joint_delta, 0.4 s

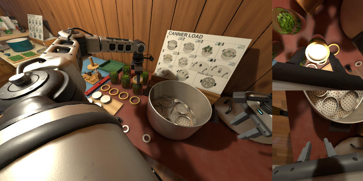R joints 105 25 -108 94 -77 78 -61, 454 -80 197, 0 0 -100, 80 60 0, 40. L joints 95 72 -106 90 91 -79 159, 438 435 138, 0 1 -100, -62 -78 -1, 72. Torso joints 424. Base. Head 49 45. Camera 94 61 520, 47 53 -70, 75 -66 0

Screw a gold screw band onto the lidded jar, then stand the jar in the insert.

R500499500499500500500500 L492497498496499509499490 B500500500
